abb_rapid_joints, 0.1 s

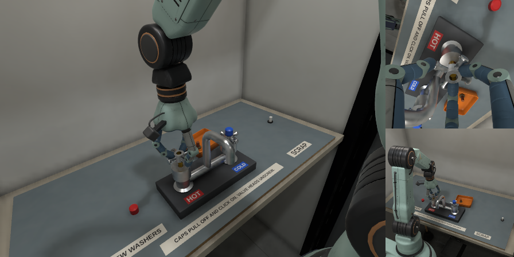R joints -11 4 125 -2 44 12, 347 72 152, 0 0 -100, 100 0 0, 33, tips 0 -31 146, 15 15 143, -15 15 143. Torso joints 279. Base. Camera -1 254 456, 72 -47 -51, -58 -81 -8
MoveAbsJ [-11.4,3.7,124.6,-1.8,44.3,12.5], vmax, fine, tool0;
g_MoveTo 33.3;
Set_thumb [0.0,-31.4,145.9];
Set_index [14.9,15.3,143.0];
Set_middle [-14.8,15.1,142.6];
Set_torso [278.7];
Set_base [0.0,0.0,0.0];

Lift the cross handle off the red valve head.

MoveAbsJ [-11.5,0.9,122.3,-1.7,49.3,12.4], vmax, fine, tool0;
g_MoveTo 18.7;
Set_thumb [0.0,-4.1,134.8];
Set_index [-3.0,-2.5,130.4];
Set_middle [1.3,-2.9,131.2];
